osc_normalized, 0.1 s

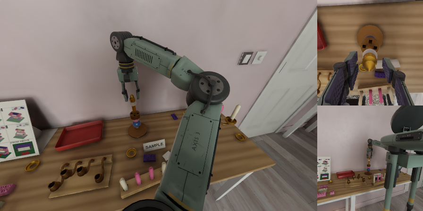R 736 12 270, 0 0 -100, -5 -100 0, 46. Base. Camera 242 -19 560, 78 -18 -59, -22 -98 0

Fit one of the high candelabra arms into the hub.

[-0.047, 0.059, 0.079, 0.000, 0.003, 0.055, 0.14, 0.000, 0.000, 0.000]
